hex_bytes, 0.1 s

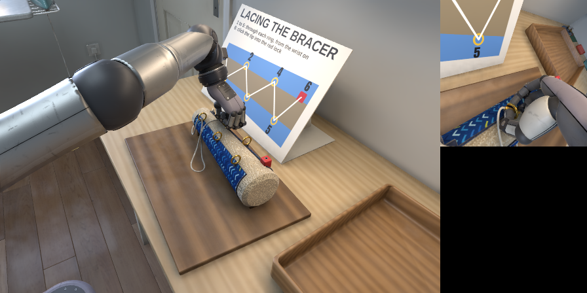R 22 417 587, -13 98 11, 77 17 -61, 1, tips 14 29 91, 16 50 92, 6 36 62, -8 34 55. Base. Camera 509, 1 63 77, 100 -1 0

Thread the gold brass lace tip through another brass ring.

800800800800800800FFF8007F47FF800800800800800800800800800800800800
